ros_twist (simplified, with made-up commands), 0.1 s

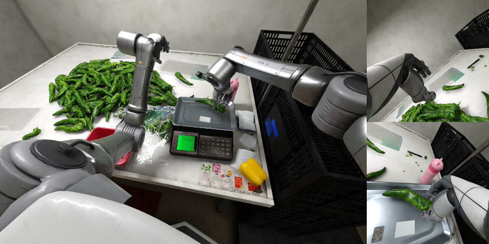R 680 171 149, -9 8 -99, 97 -23 -11, 31, tips 14 25 134, 25 73 135, 6 72 135, -11 73 131. L 713 493 303, 49 11 -86, -86 -7 -50, 51, tips 13 -17 134, 25 -84 136, 7 -84 135, -11 -84 131. Camera 125 42 639, 58 33 -75, 50 -87 0

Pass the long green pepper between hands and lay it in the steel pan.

right_twist: {linear: {x: -0.001, y: -0.004, z: -0.013}, angular: {x: 0.00, y: 0.00, z: 0.00}}
right_gripper: {position: 0.016}
right_thumb: {thumb_x: 0.000, thumb_y: 0.000, thumb_z: 0.000}
right_index: {index_x: 0.000, index_y: 0.000, index_z: 0.000}
right_middle: {middle_x: 0.000, middle_y: 0.000, middle_z: 0.000}
right_ring: {ring_x: 0.000, ring_y: 0.000, ring_z: 0.000}
left_twist: {linear: {x: 0.021, y: 0.077, z: 0.041}, angular: {x: 0.01, y: 0.01, z: 0.05}}
left_gripper: {position: 0.051}
left_thumb: {thumb_x: 0.000, thumb_y: 0.000, thumb_z: 0.000}
left_index: {index_x: 0.000, index_y: 0.000, index_z: 0.000}
left_middle: {middle_x: 0.000, middle_y: 0.000, middle_z: 0.000}
left_ring: {ring_x: 0.000, ring_y: 0.000, ring_z: 0.000}
